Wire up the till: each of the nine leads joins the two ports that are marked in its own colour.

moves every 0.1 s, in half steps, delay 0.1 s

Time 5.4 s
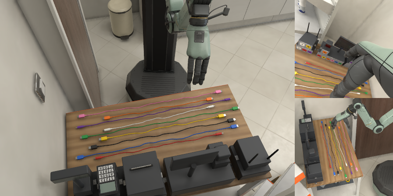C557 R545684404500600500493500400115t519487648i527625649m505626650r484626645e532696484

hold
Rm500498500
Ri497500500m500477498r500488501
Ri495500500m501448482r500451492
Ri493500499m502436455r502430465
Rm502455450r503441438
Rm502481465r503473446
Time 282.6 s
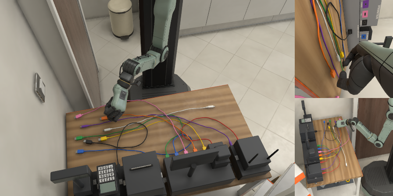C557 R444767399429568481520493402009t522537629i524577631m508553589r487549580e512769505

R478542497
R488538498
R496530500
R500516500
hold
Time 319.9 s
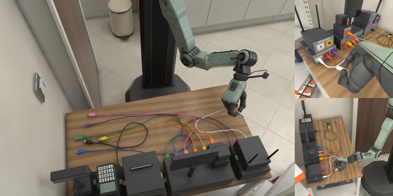C557 R603756391528588462419500442000t523543628i525567631m508554576r486552567e556757484

R516496455500536500500
R514498451500534500500
R508500448500534500500
R502502446500532500500
R500504448500524500500
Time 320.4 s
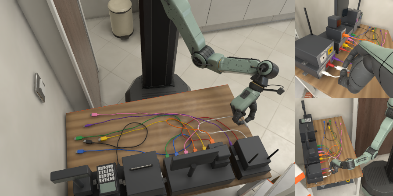C557 R606756377513588454404500472000t523543628i525567631m508554576r486552567e569744472

R500504450500516500500
R499502464500510498500
R497500484
Rt502508496i502492496
Rt502505498i501495498
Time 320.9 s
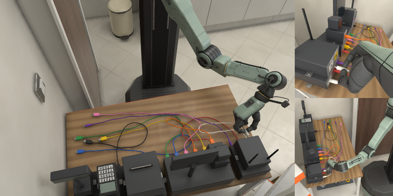C557 R605757368508588453401501484000t523543628i525567631m508554576r486552567e573734463

Rt501504498i500496498
R502498498t501505498i500495498
R504496494500504502500
R504496492
R504498492
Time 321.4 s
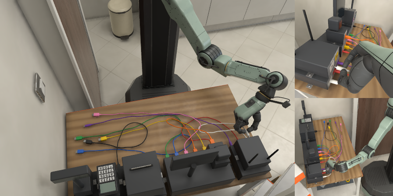C557 R605756367507588453401500485000t523543629i525567631m508554576r486552567e574733462

R502500492
R500498492500502500500
R500498492
R502500492500500500500
R502500492t502507497i501494497
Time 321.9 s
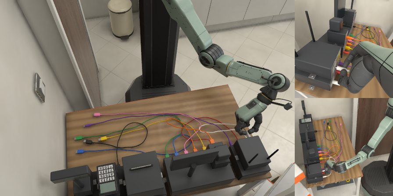C557 R606756365506588453401500486000t523543629i525567631m508554576r486552567e575731460

R500500494t502508496i501492496
Rt502509496i502491495
Rt502510495i502490494
Rt502512494i502489493
Rt503517491i503484490m500500501r500500501
R498500496500498500500t505525484i506476483
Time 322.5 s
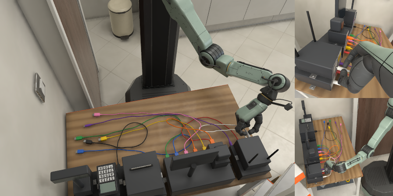C557 R606756365507588453401500485000t523543628i524567631m508554576r486552567e575730460

R500500494500496500500
R502500490t504526483i505474481
R501500486m500500499
R503500484r500500499
R503500482
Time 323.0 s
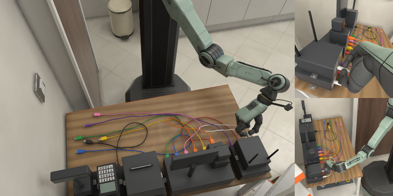C557 R606756364507588453401500484000t522544628i524567632m508554576r486552568e575730460

R505500480
R505498480
hold
hold
R500502494t504522487i505477484
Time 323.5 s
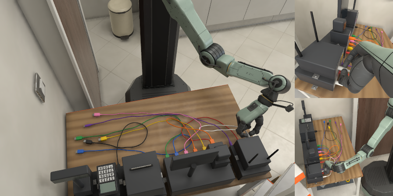C557 R607756363507588453401500484000t522544628i524568632m508554576r486552567e576729459

R498502500t501510495i502489494
R498502502t500500499i499500500
Rt500499500i500501500
hold
Rt500499500i500502500
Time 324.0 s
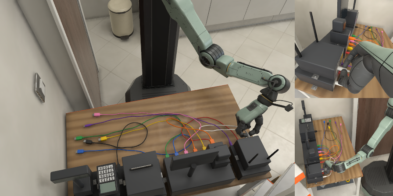C557 R606756363508588453401500484000t522543628i524568631m508554576r486552567e575730459

Rt500498499i500503500
Rt499495499i499505500
hold
Rt500498501m500499504r500499504
Rt501501501m500499507r500499506
R498496502t501499501i500503499m500501508r500499507
